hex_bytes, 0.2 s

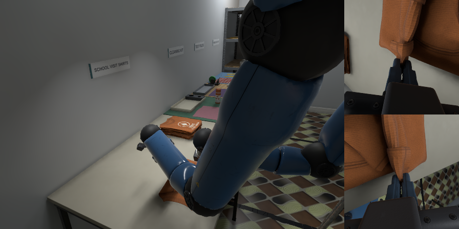R 126 520 691, 15 86 48, 36 -50 79, 7. L -22 521 758, 28 82 49, -35 56 -75, 8. Base. Camera 619, -1 37 93, 100 3 0

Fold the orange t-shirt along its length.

7F976A8277B582F7F7EE780089A81884680280FED4800800800
